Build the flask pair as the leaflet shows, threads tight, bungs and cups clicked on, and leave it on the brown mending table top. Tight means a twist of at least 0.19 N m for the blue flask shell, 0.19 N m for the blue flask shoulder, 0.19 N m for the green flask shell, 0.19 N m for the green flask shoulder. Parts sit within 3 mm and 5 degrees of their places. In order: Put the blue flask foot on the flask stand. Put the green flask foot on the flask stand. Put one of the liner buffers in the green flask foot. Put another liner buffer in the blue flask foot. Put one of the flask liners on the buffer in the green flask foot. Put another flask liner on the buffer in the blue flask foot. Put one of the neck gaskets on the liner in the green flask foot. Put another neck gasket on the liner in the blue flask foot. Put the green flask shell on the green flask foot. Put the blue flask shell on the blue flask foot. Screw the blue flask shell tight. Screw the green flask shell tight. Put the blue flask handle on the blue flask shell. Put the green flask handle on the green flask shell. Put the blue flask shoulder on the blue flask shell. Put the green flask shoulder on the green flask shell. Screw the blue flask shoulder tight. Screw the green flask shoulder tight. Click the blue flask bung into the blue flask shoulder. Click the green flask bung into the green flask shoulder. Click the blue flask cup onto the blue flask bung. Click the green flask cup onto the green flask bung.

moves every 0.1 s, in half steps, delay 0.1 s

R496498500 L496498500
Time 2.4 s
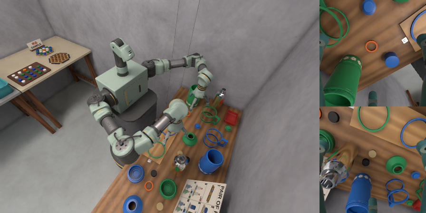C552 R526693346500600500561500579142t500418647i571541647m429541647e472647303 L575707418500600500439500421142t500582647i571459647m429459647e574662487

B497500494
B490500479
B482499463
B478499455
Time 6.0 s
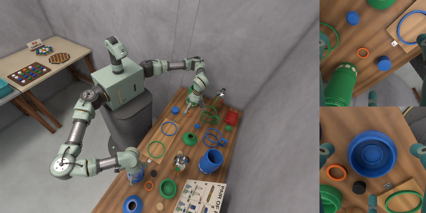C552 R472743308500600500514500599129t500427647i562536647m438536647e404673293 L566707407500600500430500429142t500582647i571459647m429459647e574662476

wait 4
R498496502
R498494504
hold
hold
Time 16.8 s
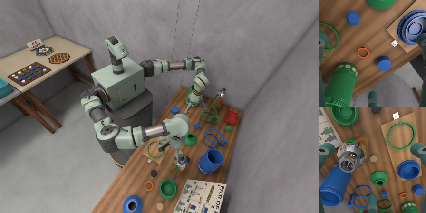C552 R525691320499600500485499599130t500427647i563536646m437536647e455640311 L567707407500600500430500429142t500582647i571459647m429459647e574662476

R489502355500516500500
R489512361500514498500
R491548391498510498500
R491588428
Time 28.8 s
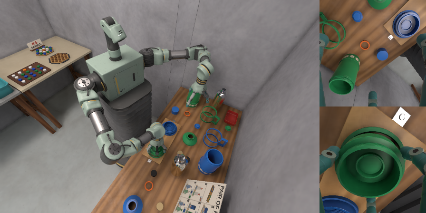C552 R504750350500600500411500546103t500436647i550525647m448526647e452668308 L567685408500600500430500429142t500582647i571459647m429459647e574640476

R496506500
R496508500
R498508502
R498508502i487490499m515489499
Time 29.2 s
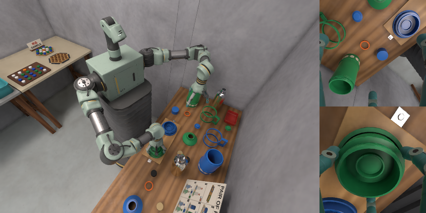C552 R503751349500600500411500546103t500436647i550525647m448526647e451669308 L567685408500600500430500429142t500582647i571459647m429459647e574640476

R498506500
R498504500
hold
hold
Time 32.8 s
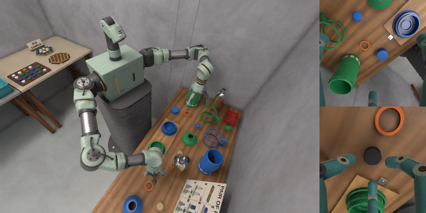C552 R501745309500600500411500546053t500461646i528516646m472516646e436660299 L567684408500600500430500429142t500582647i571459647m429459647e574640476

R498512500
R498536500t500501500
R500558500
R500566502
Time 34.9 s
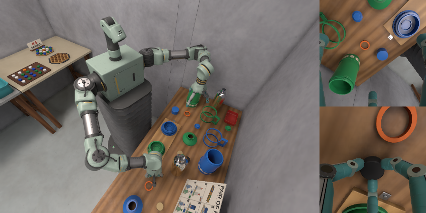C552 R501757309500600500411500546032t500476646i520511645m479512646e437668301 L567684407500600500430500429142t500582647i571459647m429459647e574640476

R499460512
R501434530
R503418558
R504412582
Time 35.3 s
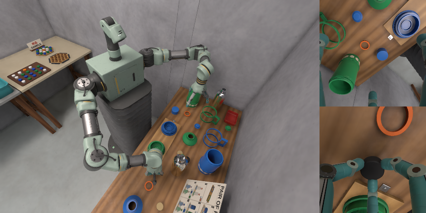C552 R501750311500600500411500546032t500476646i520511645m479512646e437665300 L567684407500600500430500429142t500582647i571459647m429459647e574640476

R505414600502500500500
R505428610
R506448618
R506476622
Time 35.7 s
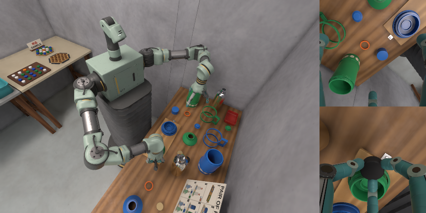C552 R503737327500600500411500546032t500476646i520511645m479512646e440658300 L567684408500600500430500429142t500582647i571459647m429459647e574640476

R506502622
R505524604
R502538574
R500538542t500510496i488494495
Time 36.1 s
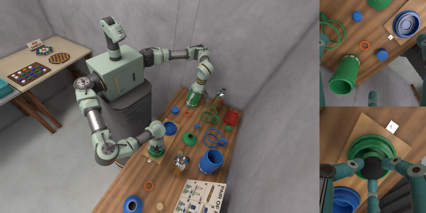C552 R504738346500600500411500546032t500476646i520511645m479512646e449659304 L567685408500600500430500429142t500582647i571459647m429459647e574640476

hold
hold
hold
R498498500
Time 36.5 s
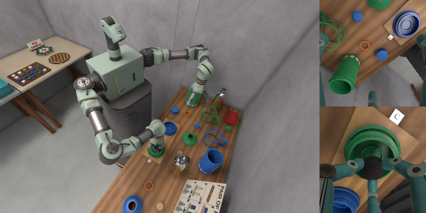C552 R504742350500600500411500546032t500476646i520512645m479512646e452663307 L567684407500600500430500429142t500582647i571459647m429459647e574640476

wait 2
R498500498498500498500
R498504496
R498518496
R498530498500500498500
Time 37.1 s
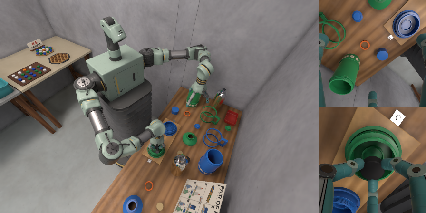C552 R505743349501600500411501546032t500476646i520512645m479512646e452663307 L567685408500600500430500429142t500582647i571459647m429459647e574640476

R498538500
R498536502
R496524502
R496512500
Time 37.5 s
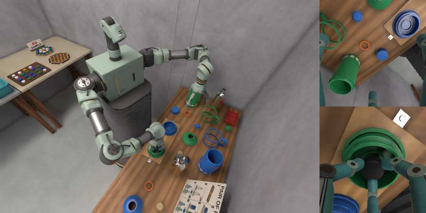C552 R505749349501600500411501546032t500476646i520512645m479512646e451667308 L567685408500600500430500429142t500582647i571459647m429459647e574640476

hold
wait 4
Rm513494495
hold
hold
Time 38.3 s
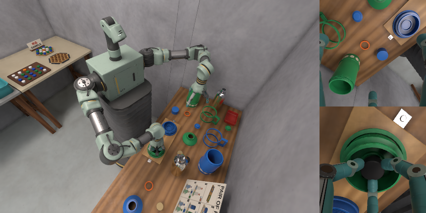C552 R505750349501600500411501546032t500476646i520512645m479512646e451669308 L567685408500600500430500429142t500582647i571459647m429459647e574640476

Rt500505498i494497498m507497498
R496496500t500499500i499500500m500499500
Rt500498500i501501500m499500500
R496494500t500497500i502501500m498501500
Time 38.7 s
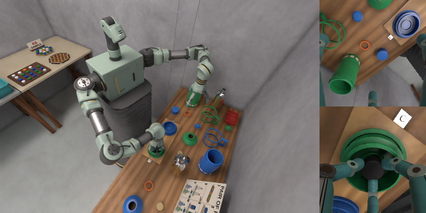C552 R505750349501600500411501546033t500475646i521512646m478513646e451668308 L567685408500600500430500429142t500582647i571459647m429459647e574640476

R498488500t500497500i503502500m497502500
R498480500
R498466500t500498500i503502500
R498460500t500498500i503501500m499501500
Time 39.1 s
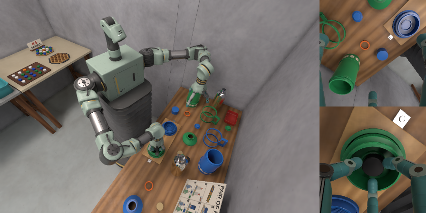C552 R504749349501600500411501546040t500472646i523514646m475514646e451668307 L567684407500600500430500429142t500582647i571459647m429459647e574640476

R498466500m499501500
Rm499501500
hold
hold
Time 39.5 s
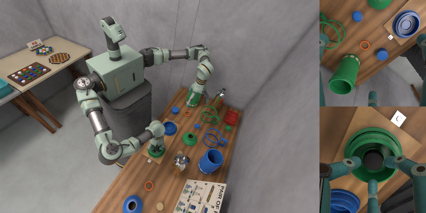C552 R505744349501600500411501546044t500470646i526515646m474515647e451664307 L567684408500600500430500429142t500582647i571459647m429459647e574640476

Rt500499500i501501500
hold
R490484496 L496504490500488500500t500492500i493504500m507504500
R477460485500504500500 L493518472500464500500t500488500i489506500m511506500
R455432470500510500500 L492532452500442500500t500489500i490506500m510506500
R434414453500514500500 L489542439500428500500t500492500i491505500m509505500
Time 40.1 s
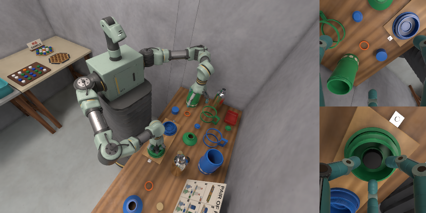C552 R504742348501600500411501546046t500469646i527516646m474515647e450663306 L567685406500600500434500425132t500574647i564463647m436463647e574641475

R417404442500516500500 L489544433500422500500t500494500i490506500m510506500
R411400438500516502500e400424453 L487544433500420498500t500495500i490506500m510506500
R407398438500518502500 L489544435500420498500t500494500i491505500m509505500
R409398438500518502500 L489546437500420498500t500493500i490506500m510506500
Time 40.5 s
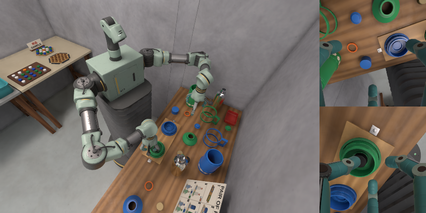C552 R492727340502600500416502554046t500469646i527516646m474515647e437653298 L565693396499600500471500404107t500565647i552470647m448470647e575647464

R409398438500518502500 L491546438500420500500t500492500i490506500m510506500
R409398436500516502500 L489546437500420500500t500492500i490506500m510506500
R409400436500516502500 L489546435500420500500t500492500i490506500m510506500
R409400436500516502500 L489546435500420498500t500491500i495503500m505503500
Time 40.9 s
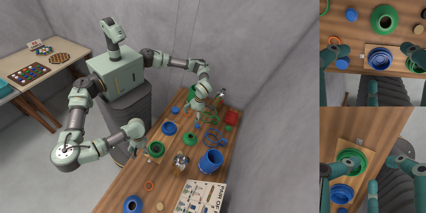C552 R478711329501600499422501562046t500469646i527516646m474515647e418641293 L564701385499600500516501401084t500556647i541477647m459477647e574655454

R409400438502518502500 L491546436500420498500t500492500i495503500m505503500e485530437
R409398438500518502500 L491544438498420498500t500489500i496502500m504502500e483526437
R409398440500518502500 L491544438498420498500t500497499i495503499m505502499e483520441
R411400440500516502500 L491544438498420500500t500487497i482510494m518510494e479526439
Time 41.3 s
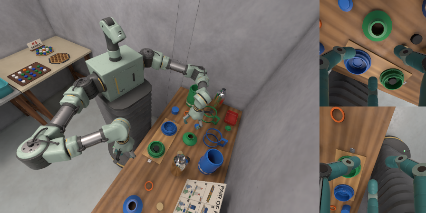C552 R463695318501600500428501569046t500469646i527516646m474515647e396632294 L563709374500600501557501418066t500545647i534481647m466481647e572661443

R418410446500514500500 L491546438500420500500t500497500i498501500m502501500e477522437
R432424455500512500500 L491546438500420500500t500487497i489507496m512507496e475522437
R453446470 L491546438500420498500t500501501i508495502m492495502e473518437
R475468483500506502500 L493546438498420498500e473514437
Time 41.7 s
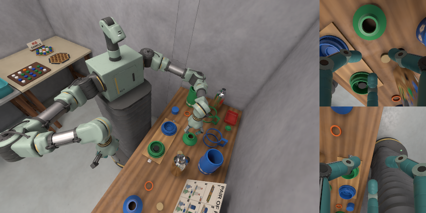C552 R449680309501600500434501575046t500469646i527516646m474515647e379627299 L561716364499600501588501452045t500535646i525486645m476486645e568664433

L493546438498420498500e469516436
L493546438498418500500e467516438
L491546438498418500500e461520434
L491544439500420500500e457518430
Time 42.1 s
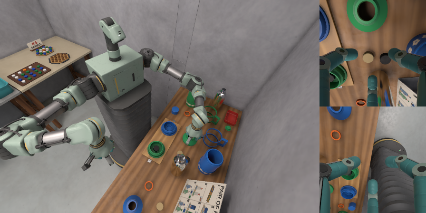C552 R446676306500600500436500577046t500469646i527516646m474515647e376627300 L560724353500600500600500495056t500537646i531482646m469482646e564667424

L491544439500420498500e453518430
L493544440500420498500e449516432
L493546440498420498500e445516429
L493548440498420500500e437518427
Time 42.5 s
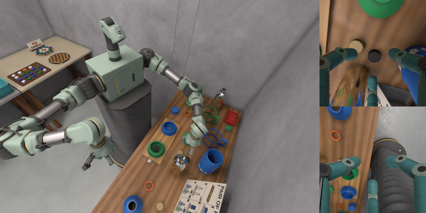C552 R446676306500600500436500577046t500469646i527516646m474515647e376627300 L559732342500600501592500540057t500537646i531482646m469481646e557670413

L492552450498422500500e439518435
L494554462498428500500e443518443
L497544478498444498500
L498526490498466498500
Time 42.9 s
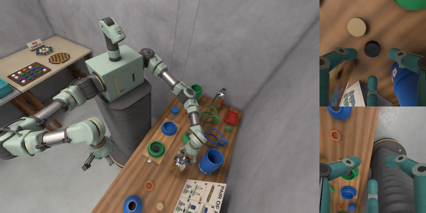C552 R446676306500600500436500577046t500469646i527516646m474515647e377626300 L558741333499600501566500575057t500537646i531482646m469481646e548672403

hold
hold
hold
L500498504500500500500
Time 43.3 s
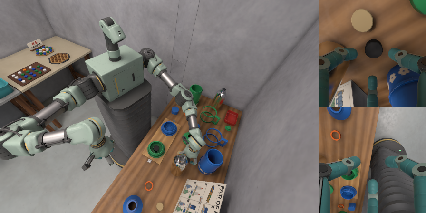C552 R446676306500600500436500577046t500469646i527516646m474515647e377626300 L558745331500600500554500584057t500537646i531482646m469481646e545674400

hold
L498496504
hold
hold
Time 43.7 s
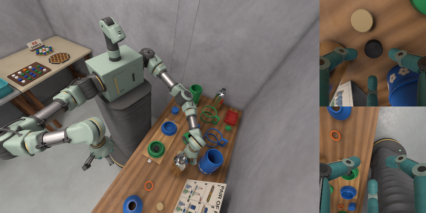C552 R446676306500600500436500577046t500469646i527516646m474515647e377626300 L558745331500600500554500584057t500537646i531482646m469481646e545674400

R500496506
R502496508
hold
hold
hold
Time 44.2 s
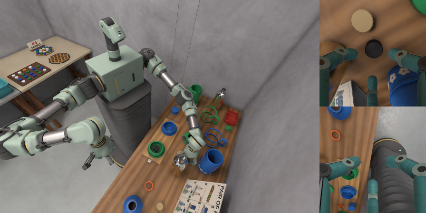C552 R446676307500600500436500577046t500469646i527516646m474515647e377626300 L558745331500600500554500584057t500537646i531482646m469481646e545674400

hold
L502524506
L502548508
L502566508
L500562506
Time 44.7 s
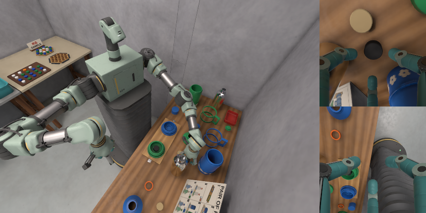C552 R446676307500600500436500577046t500469646i527516646m474515647e377626300 L558748332500600500554500584057t500537646i531482646m469481646e544675400

L500542506
hold
L498504506
hold
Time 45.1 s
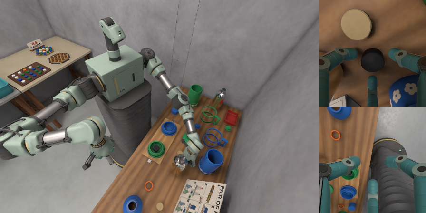C552 R446676307500600500436500577046t500469646i527516646m474515647e377626300 L558756332500600500554500584057t500537646i531482646m469481646e539679398

hold
hold
L500496504
Lt500496500i497502500m503502500
Lt500489500i491506500m509506500
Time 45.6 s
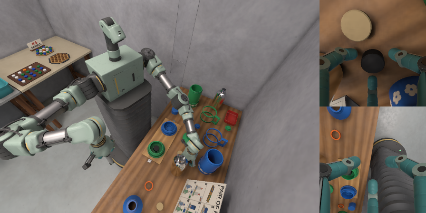C552 R446676307500600500436500577046t500469646i527516646m474515647e377626300 L558757332500600500554500584057t500537646i531482646m469481646e539679398

Lt500489500i491506500m509506500
Lt500489500i491506500m509506500
Lt500497499i496502499m504502499
Lt500494498i492504497m508504497
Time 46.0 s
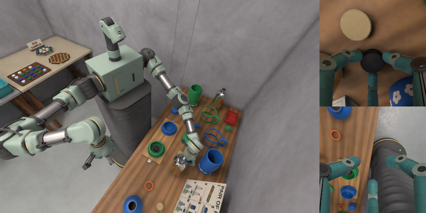C552 R446676307500600500436500577046t500469646i527516646m474515647e377626300 L558757332500600500554500584036t500525647i523487646m477487646e539679398

Lt500490496i487507494m512507494
hold
Lt500493497i490506496m509505496
Lt500495498i493505497m507504498
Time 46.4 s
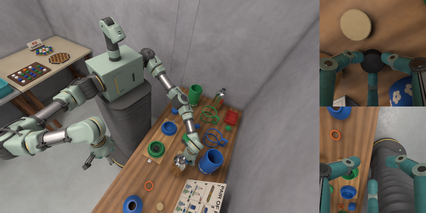C552 R446676307500600500436500577046t500469646i527516646m474515647e377626300 L558757332500600500554500584032t500524646i521488646m479488645e539679398

L498492506500502500500
L496468510500508500500
L493442520500518500500m507504497
L482426539498526500500
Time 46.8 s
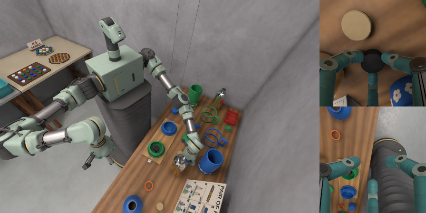C552 R446676307500600500436500577046t500469646i527516646m474515647e377626300 L558755332500600500556500583032t500524646i521488646m479488646e540679398

L473426563500534500500
L460436586500538502500t500493497i491505496m508505496
L451446604500544502500t500492497i490506496m510505496
L444456618500546502500t500491496i488507495m511506495
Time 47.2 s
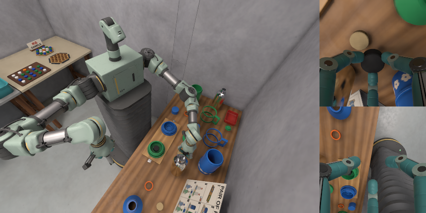C552 R446676307500600500436500577046t500469646i527516646m474515647e377626300 L554743342501600500570500571032t500524646i521488646m479488646e553675410

L442462623502548502500
L442468625502548502500
L440470625502548502500
L440476625502550500500
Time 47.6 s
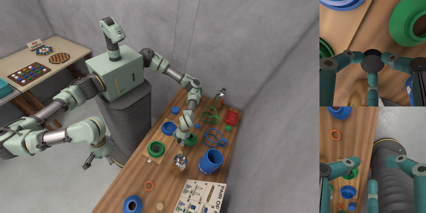C552 R446676307500600500436500577046t500469646i527516646m474515647e377626300 L545738361500600499586500550032t500524645i521488646m479488646e563673427

L440482625502550500500
L442494625502550502500
L442508621502548502500
L451526606502542502500
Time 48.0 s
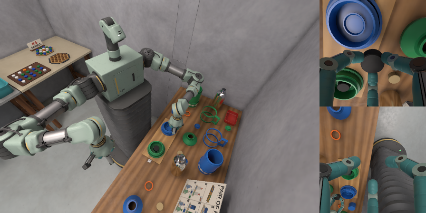C552 R446676307500600500436500577046t500469646i527516646m474515647e377626300 L535735381500600499597500524032t500524645i521488646m479488646e569671441

L464540576502534502500t500493498i491506496m508505496
L480540545500524500500t500495498i493505497m506504497
L491528522500514500500
hold
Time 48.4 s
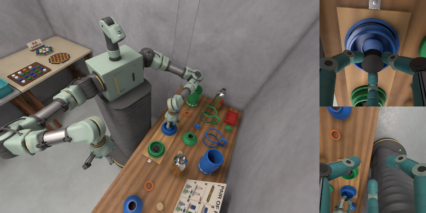C552 R446676307500600500436500577046t500469646i527516646m474515647e377626300 L529741393500600500600500506032t500524646i521488646m479488645e569673450

hold
L498498502
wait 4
L500496502
hold
L500496504
hold
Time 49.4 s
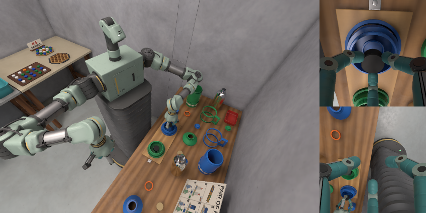C552 R446676307500600500436500577046t500469646i527516646m474515647e377626300 L529742393500600500600500504032t500525646i521488646m479488645e569674450

hold
hold
L500500502494500504500
L500504500490500506500
L500518502490500506500
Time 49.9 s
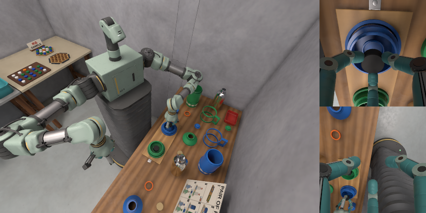C552 R446676307500600500436500577046t500469646i527516646m474515647e377626300 L529742393499600499600501504032t500525646i521488646m479488645e569674451

L500530502
L502538502
L500538502
L500526502
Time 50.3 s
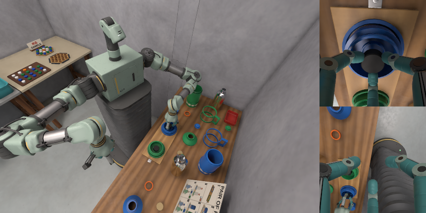C552 R446676307500600500436500577046t500469646i527516646m474515647e377626300 L529747393497600495600503504032t500525646i521488646m479488645e568677454

hold
hold
hold
L500496502t500495499i494504498m505503499
Lt500498499i498501499m502501499
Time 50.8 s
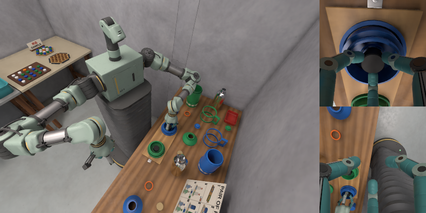C552 R446676307500600500436500577046t500469646i527516646m474515647e377626300 L529750393497600495600503504032t500525646i521488646m479489645e568679455

Lt500501500i501500500m499500500
L500496502t500502500i502499500m498499500
L498488502t500503500i503498500m497498500
L498478502t500503500
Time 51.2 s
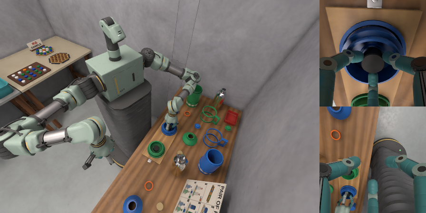C552 R446676307500600500436500577046t500469646i527516646m474515647e377626300 L529749393497600495600503504036t500527646i523488646m477488646e568679455

L498466502
L500460502t500502500i502499500m498499500
L500468502i502499500m498499500
Lm498499501
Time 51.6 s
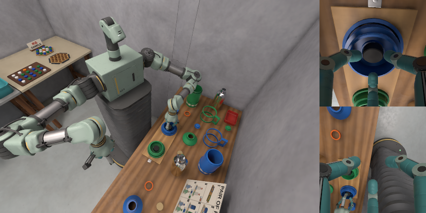C552 R446676307500600500436500577046t500469646i527516646m474515647e377626300 L529745393497600495600503504042t500530646i526486646m475486646e569677454

Lm499499501
Lt500501501i500499501
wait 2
R530502505t500492500i507504500m493504500 L508472510500496500500
R564506507 L519444521500492500500
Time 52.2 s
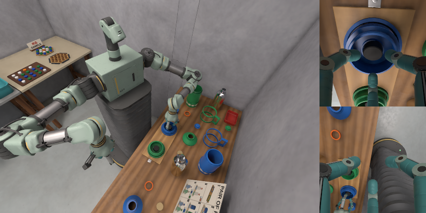C552 R446676307500600500436500577047t500469646i527516646m473515647e377626300 L529743393497600495600503504046t500531647i527484647m473485647e569676454

R604512511 L534414534502488500500
R627514514 L548398546502486500500
R639518517500502500500 L554390553502484500500
R641518517 L555384557502484500500
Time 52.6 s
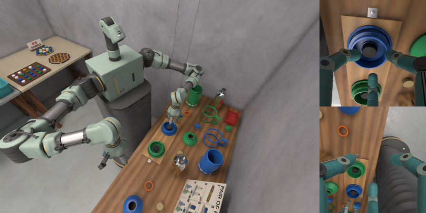C552 R462678308500600500436500577062t500461646i534520646m467519647e391625297 L535730398498600496599503511046t500531647i527484647m473485647e572669460

R641518517 L555382557504484500500
R641518517 L553382557504484500500
R641518517498502498500 L553384557504484500500
R641520515 L555384555504484498500
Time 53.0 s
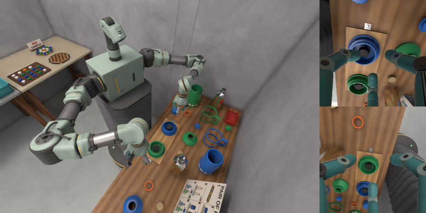C552 R486682310499600500437499578062t500461646i534520646m467519647e414624295 L544711407498600497598502520046t500531647i527484647m473485647e574656472

R641520515 L555384555504484498500
R641520515500502498500 L555384555504482498500
R641520515 L553384555502482500500
R639518515500502498500 L550390552502484500500
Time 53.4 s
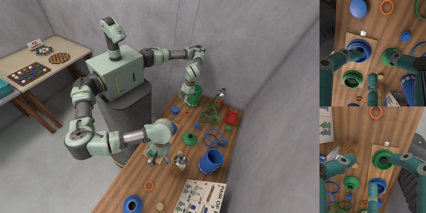C552 R510685312499600500438499578062t500461646i534520646m467519647e437626300 L554693416499600498596501529046t500531647i527484647m473485647e572645483

R637520515 L542404544502486500500
R628522512498502498500 L532424534502490498500
R602532509 L517452521
R568538505
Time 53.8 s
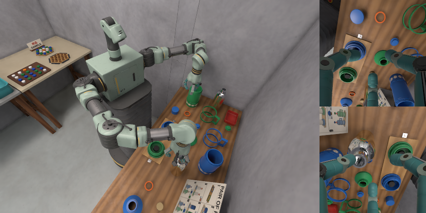C552 R533689315499600500439499579062t500461646i534520646m467519647e459628311 L561678423499600499593501536046t500531647i527484647m473485647e570637491

R532532502
R510516500 L496496500
hold
hold
